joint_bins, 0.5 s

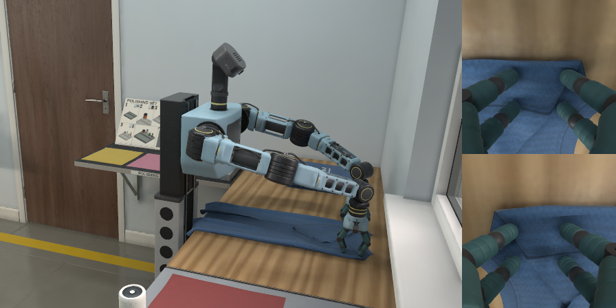R joints 82 7 -107 43 -83 72 36, 597 -94 23, 0 0 -100, -100 0 0, 38, tips 18 -27 131, 19 27 131, -19 27 131, -19 -27 131. L joints 82 11 -104 46 95 -73 -145, 598 118 24, 0 0 -100, 100 0 0, 38, tips 18 27 131, 19 -27 131, -19 -27 131, -19 27 131. Torso joints 690. Base. Camera 543 -1550 779, -26 92 -30, 96 28 5

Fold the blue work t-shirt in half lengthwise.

125 125 128 122 128 127 125 86 128 128 128 128 128 128 128 128 128 128 128 128 126 127 128 125 127 129 126 88 128 128 128 128 128 128 128 128 128 128 128 128 128 128 128 128
